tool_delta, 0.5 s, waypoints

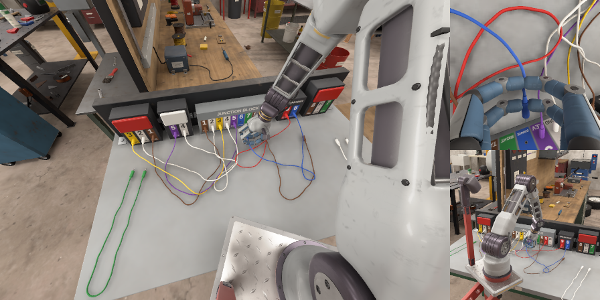R 103 550 433, -33 94 -4, -93 -33 -17, 0, tips 19 -7 129, 18 5 130, -18 10 129, -18 -11 129. Base. Head 16 55. Camera 594, 0 82 57, 100 0 0

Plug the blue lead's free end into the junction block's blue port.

R478498508498500499500t500517487i500474478m500475481r500526481 B500500500
